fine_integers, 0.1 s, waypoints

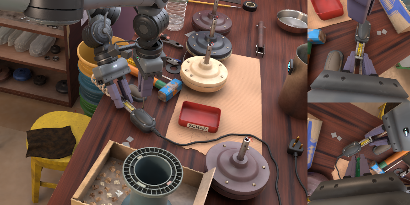R 494 78 105, 0 0 -100, -56 83 0, 13. L 431 103 21, 52 -37 -77, -58 -81 0, 25. Camera 642 -720 782, -11 74 -66, 97 23 9
49417,7826,10541,-9106,30043,-2,1255,43103,10334,2141,26382,-8423,9563,2513

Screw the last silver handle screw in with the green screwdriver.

49377,7701,10392,-8367,30267,3,33,43206,10294,2165,26429,-8507,9473,2
